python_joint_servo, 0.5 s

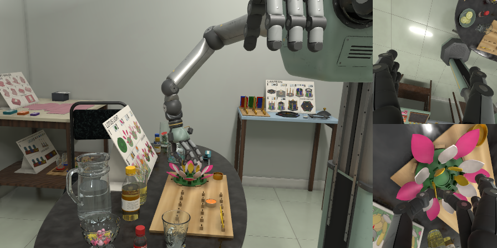R joints 73 64 -121 84 -50 11 -27, 369 -439 81, -19 19 -96, -71 65 27, 0, tips 0 -9 145, 23 78 145, 0 6 146, -23 78 145. L joints 4 133 5 124 -69 40 -138, 376 413 550, 0 0 -100, 0 -100 0, 126, tips 0 76 145, 23 -74 147, 0 -74 147, -23 -74 147. Torso joints 882. Base. Camera 537 823 530, -14 -97 -22, -99 13 3
right.servo_j([1.271, 1.110, -2.108, 1.468, -0.871, 0.190, -0.463])
right.gripper.move(0.000)
right.move_thumb(0.000, -0.009, 0.145)
right.move_index(0.023, 0.078, 0.145)
right.move_middle(0.000, 0.006, 0.146)
right.move_ring(-0.023, 0.078, 0.145)
left.servo_j([0.066, 2.330, 0.090, 2.158, -1.207, 0.701, -2.410])
left.gripper.move(0.126)
left.move_thumb(0.000, 0.076, 0.145)
left.move_index(0.023, -0.074, 0.147)
left.move_middle(0.000, -0.074, 0.147)
left.move_ring(-0.023, -0.074, 0.147)
torso.move(0.882)
base.move(0.000, 0.000, 0.000)

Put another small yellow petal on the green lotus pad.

right.servo_j([1.251, 1.093, -2.108, 1.433, -0.857, 0.214, -0.474])
right.move_thumb(0.000, -0.004, 0.143)
right.move_middle(0.000, -0.005, 0.142)
